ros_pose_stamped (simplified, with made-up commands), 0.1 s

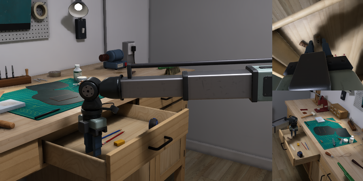R 661 -592 37, 0 0 -100, 17 -98 0, 31. Camera 1133 277 497, -58 -77 -25, -80 60 0
pose: {position: {x: 0.6606, y: -0.5921, z: 0.0375}, orientation: {x: 0.996, y: 0.088, z: 0.001, w: 0.000}}
gripper: {position: 0.0309}

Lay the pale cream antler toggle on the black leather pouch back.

pose: {position: {x: 0.6604, y: -0.5923, z: 0.0314}, orientation: {x: 0.997, y: 0.073, z: 0.001, w: 0.000}}
